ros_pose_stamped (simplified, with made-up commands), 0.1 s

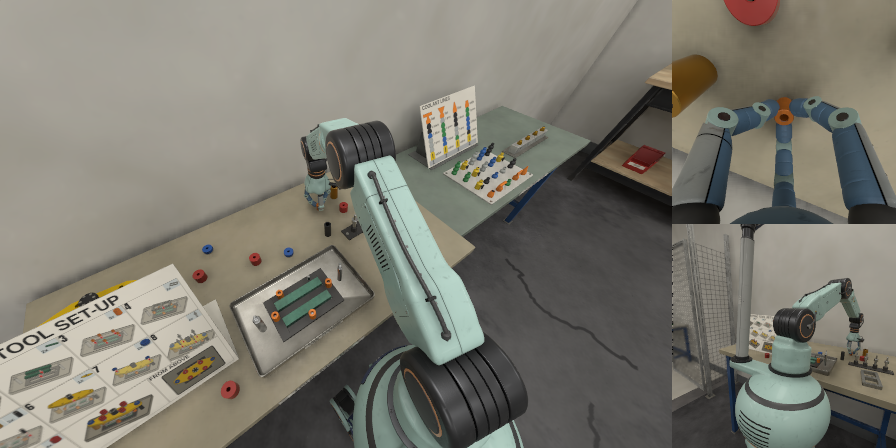R 613 -155 28, 1 0 -100, -19 98 -1, 14, tips 0 -14 146, 13 7 146, -14 8 146. Base. Camera 35 166 694, 53 -37 -77, -57 -82 0
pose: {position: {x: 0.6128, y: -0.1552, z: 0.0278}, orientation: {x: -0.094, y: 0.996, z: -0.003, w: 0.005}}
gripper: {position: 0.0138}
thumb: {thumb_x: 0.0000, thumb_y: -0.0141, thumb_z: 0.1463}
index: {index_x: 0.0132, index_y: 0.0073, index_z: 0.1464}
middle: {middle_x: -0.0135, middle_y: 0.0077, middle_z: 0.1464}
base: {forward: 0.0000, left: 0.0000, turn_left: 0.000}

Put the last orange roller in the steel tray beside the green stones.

pose: {position: {x: 0.6103, y: -0.1535, z: 0.0458}, orientation: {x: -0.094, y: 0.996, z: -0.003, w: 0.005}}
gripper: {position: 0.0005}
thumb: {thumb_x: 0.0000, thumb_y: -0.0036, thumb_z: 0.1410}
index: {index_x: 0.0000, index_y: -0.0006, index_z: 0.1392}
middle: {middle_x: 0.0006, middle_y: 0.0003, middle_z: 0.1381}
